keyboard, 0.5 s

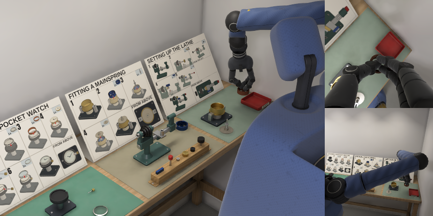R 380 1140 2055, 19 96 20, 98 -17 -11, 0, tips 0 -6 175, 15 3 176, -15 10 179. Base. Camera 1269, 0 52 85, 100 0 0

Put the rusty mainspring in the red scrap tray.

> d60 f21 w39 e16
